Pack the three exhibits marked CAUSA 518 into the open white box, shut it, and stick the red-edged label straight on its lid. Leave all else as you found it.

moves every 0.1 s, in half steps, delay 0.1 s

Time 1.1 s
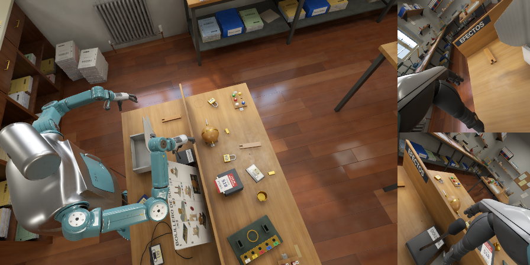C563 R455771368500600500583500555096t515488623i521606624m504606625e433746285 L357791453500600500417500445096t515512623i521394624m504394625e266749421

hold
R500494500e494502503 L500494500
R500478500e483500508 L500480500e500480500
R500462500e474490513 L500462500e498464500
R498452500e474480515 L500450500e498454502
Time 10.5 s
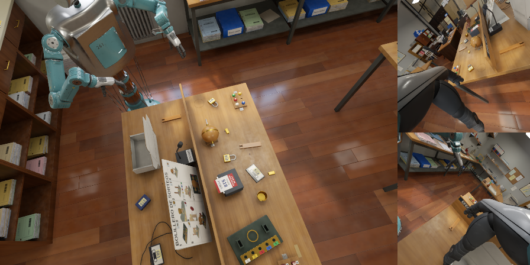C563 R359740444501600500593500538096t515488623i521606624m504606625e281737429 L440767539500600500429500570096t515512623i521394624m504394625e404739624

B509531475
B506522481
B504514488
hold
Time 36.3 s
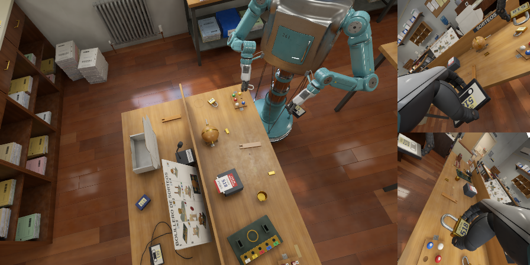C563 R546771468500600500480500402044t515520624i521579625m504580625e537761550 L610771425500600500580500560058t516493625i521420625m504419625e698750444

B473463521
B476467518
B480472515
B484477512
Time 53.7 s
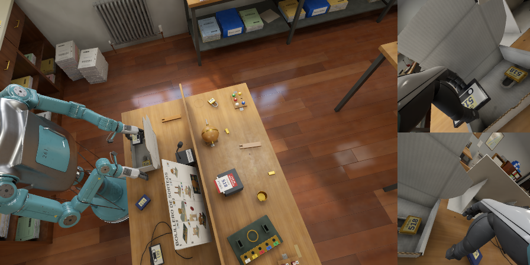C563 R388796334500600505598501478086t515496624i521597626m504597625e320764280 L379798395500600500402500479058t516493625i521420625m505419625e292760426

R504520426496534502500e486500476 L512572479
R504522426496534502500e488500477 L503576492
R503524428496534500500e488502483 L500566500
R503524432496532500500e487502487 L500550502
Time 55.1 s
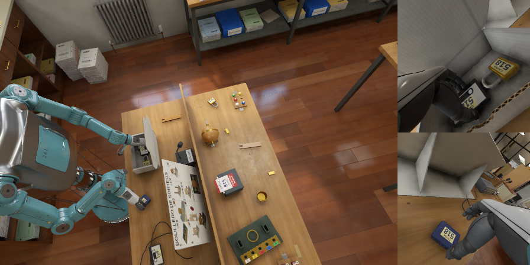C563 R390804304500600500576500435086t515496624i521597626m504597625e314764273 L382822389500600500403500477058t515493625i521420625m505419625e295761417

L500500500
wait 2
R500514500t500506500i500495500m500494500 Lt500489499i500507499m500504499
R500530502t500510500i500490500m500489500 Lt501500500i500501500m500501500
R500548502t500506500i500498500m500498500 L500486500t500501500i500499500m500499500
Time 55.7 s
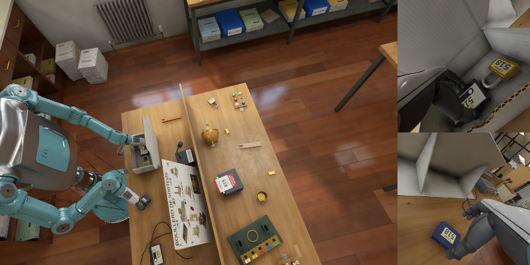C563 R390805304500600500576500435084t515497624i521596626m504596625e314764273 L382822389500600500403500477059t515493625i521420625m505419625e295761417

R500558502500498500500t500501500i500501500m500499500 L500468500t500501500i500498500m500498500
R500560500t500503500i500497500m500497500 L500446500t500501500i500497500m500497500
R500552500t500507500m500496500 L500432500t500502500i500497500m500497500
R500538502t501516500i499490500m500494500 L500426500t500507500i500489500m500490500
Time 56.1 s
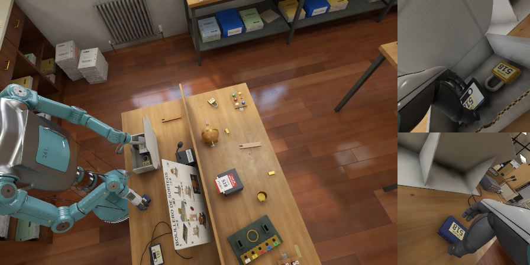C563 R390817304500600500577500436073t515504624i521592626m504591625e313765275 L382816389500600500403500477063t516496624i521417625m505417625e294761419

R500526502t500501500i500499500m500498500 L500428500t500505500
R500514500i500500499 L500444500t499502500e513490511
Ri500502500 L500464500m500497500
L500482500
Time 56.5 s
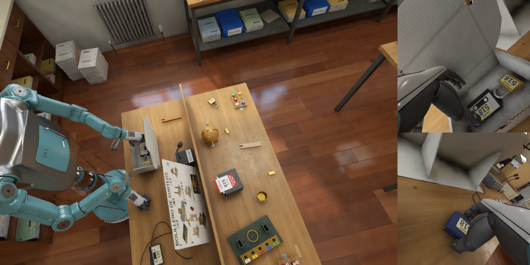C563 R390823305500600500577500436061t515510625i521586626m504586625e312766277 L382801389500600500403500477078t516501624i521407625m505408625e296759421

Lt500499500
hold
hold
hold
Rt500502500i500499500m500497500 L493490511500502500500t500497500i500503500m499503500
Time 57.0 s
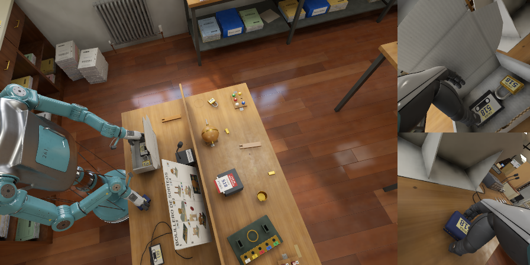C563 R390823305500600500577500436064t515507625i521587626m504586625e312765277 L382799389500600500403500477078t515500624i521407625m505407625e296759422

Rt500505500i500497500m500495500 L483480526500504500500t500492500i500508500m499509500
L471472549500506500500t500488500i500512500m500512500
R500496500t500504500i500497500m500495500 L461470566500510500500t500488500i500512500m500512500
R500482500t500504500i500496500m500495500 L456472580500512500500t500499500i500501500m501500500
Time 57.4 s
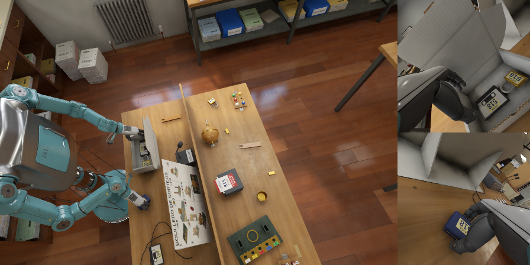C563 R390823305500600500577500436057t515511625i521584626m504582625e312765277 L378794396500600500402500480060t515491624i521416625m504416625e293759428

R500464500t500504500m500495500e505496486 L453476586500514500500t500494500i500504500m500502500
R500440500t500499500i500496500m500495500 L453478588500514502500t500499500m500502500
R502418502i500495500m500501500 L453478588500512502500t500496500i500505500m500505500
R501406510i500495500m500501500 L455480584500512500500i500502500m500501500
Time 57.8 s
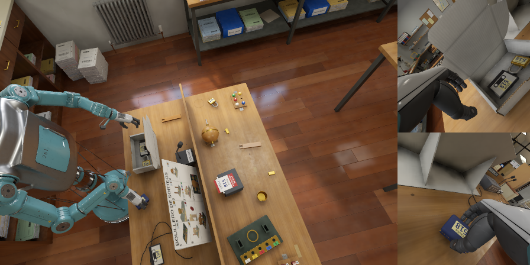C563 R390816305500600500577500436052t515513625i521581626m504579626e313765274 L369790412500600500401500489052t515486625i521420625m504419625e282756444

R498408520500498500500i500495500 L458482576500510500500t501489498i500507499m500503499e449460569
R496432536500488500500t500506499i500497499m500497499 L470484559500508500500t500499500i500501500m500502500e462464552
R497460550500478502500t501515498i500492498m500493498 L480490538t500496500i500504500
R497482564500470502500t502524496i500487497m500490498 L490496519500502502500t499503501i500498501
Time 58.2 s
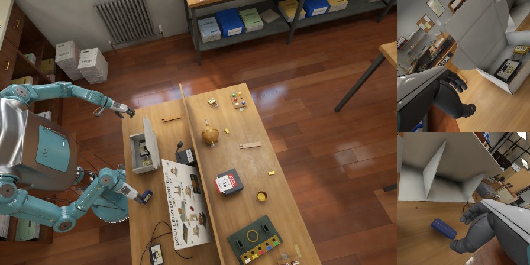C563 R390796310501600500580500441048t515514624i521575625m504578625e316764275 L360785429501600500400501497042t516481624i521425625m504423625e271749458

R496494574500466500500t500502501i500496501m500497501e516496516 Li500498500
R496500580500464500500t499500501i500499501m500497501 Lt500502500
R495502584500464500500t499498502i500500501m500497501
R493504586502464500500i500496500
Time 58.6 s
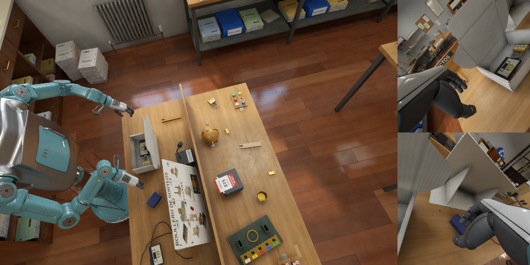C563 R389795326500600500593500462032t515523624i521568625m504572625e320763279 L359785431500600500400500498044t515483625i521423625m504423625e269747460

R495502586502466500500t500504500m500496500
R495502584500466500500t500505500i500496500m500496500
R495502584500464500500i500496500m500496500
R496504582502466500500t500504500i500496500m500496500
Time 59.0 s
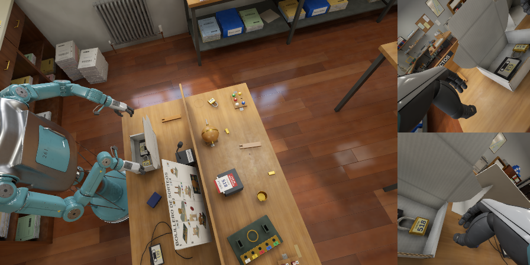C563 R388796345500600499599500488022t515528624i521564625m504566625e323763287 L359785431500600500400500498045t515483624i521423625m504423625e269747460

R494502574502470500500t500504500i500496500m500496500e519490528
R496500556502478500500t500504500i500496500m500496500
R499502534500486500500t500504500i500496500m500496500
R498502518500492500500t500504500i500496500m500495500
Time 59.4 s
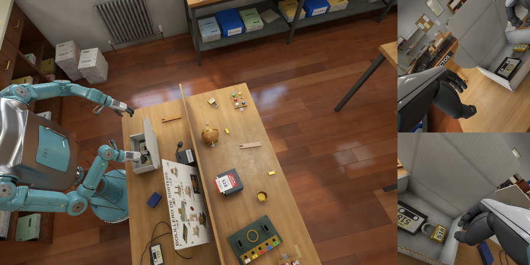C563 R387796359500600500600500507012t516533624i521559625m504562625e327761293 L359785431500600500400500498045t515483624i521423625m504423625e269747460

Rt500504500i500495500m500495500
Rt499504500i500495500m500495500
Rt499504500i500495500m500495500
Rt500504500m500495500
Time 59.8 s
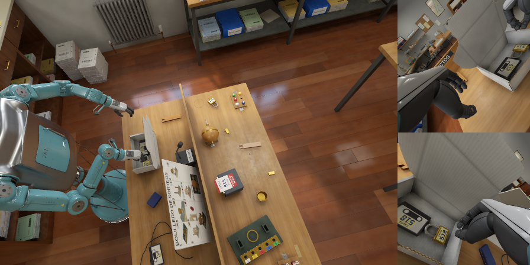C563 R387796360500600500600500510002t515537624i521553625m504556625e327761294 L359785431500600500400500498045t515483624i521423625m504423625e269747460

Rt500505500m500495500
R500500498t500503500i500498500m500499500
Rt501511496i500492497m500497498
Rt502519492i499486494m501494497
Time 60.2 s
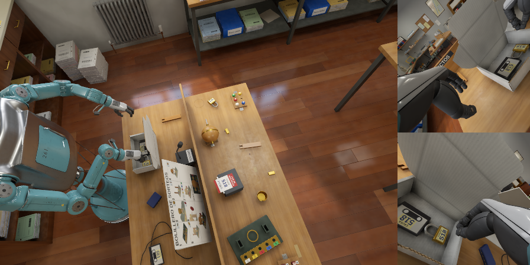C563 R387796360500600500600500510000t515541625i521552626m504551625e327761294 L359785431500600500400500498045t515483624i521423625m504423625e269747460

Rt503520491i499485493m501493497
Rt502511496i499492496m500497499
Rt501501499i498498499m500501500
R500500496500502500500t500496501i496505502m499504502
